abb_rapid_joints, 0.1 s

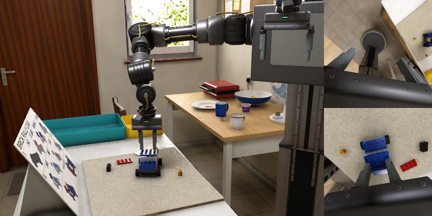R joints 87 71 -118 112 -61 -12 -85, 373 -479 113, 0 0 -100, 53 -85 0, 38. L joints 139 0 -96 120 -56 38 -140, 316 -15 465, 0 0 -100, 0 -100 0, 110. Torso joints 899. Base. Camera 1257 219 560, -79 -56 -25, -57 82 -3
T_ROB_R: MoveAbsJ [87.4,71.4,-118.4,111.9,-61.0,-11.9,-84.5], vmax, fine, tool0;
T_ROB_R: g_MoveTo 37.6;
T_ROB_L: MoveAbsJ [139.0,0.1,-96.3,120.5,-55.7,38.0,-140.4], vmax, fine, tool0;
T_ROB_L: g_MoveTo 110.0;
Set_torso [899.3];
Set_base [0.0,0.0,0.0];

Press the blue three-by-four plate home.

T_ROB_R: MoveAbsJ [86.6,71.1,-118.5,111.3,-60.2,-12.2,-84.9], vmax, fine, tool0;
Set_base [-0.1,0.0,0.0];
